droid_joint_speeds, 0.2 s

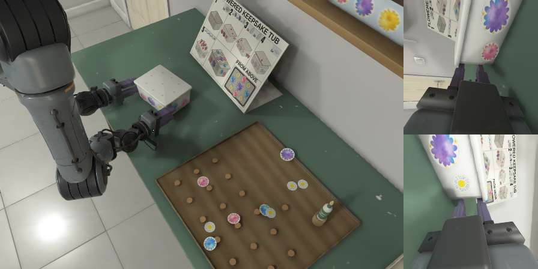R joints -12 13 -55 71 53 13 -58, 373 -110 50, 98 7 -20, 21 -7 98, 29. L joints -13 10 -52 70 52 15 -60, 370 96 49, 98 -5 -20, -21 -7 -98, 30. Torso joints 606. Base. Camera -53 -727 923, 41 43 -81, 71 -70 -1

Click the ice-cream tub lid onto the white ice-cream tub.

[-0.01, 0.07, 0.02, 0.02, -0.02, 0.01, 0.04, 0.69, -0.01, 0.07, 0.02, 0.02, -0.02, 0.01, 0.05, 0.69, 0.000, 0.000, 0.000, 0.00]
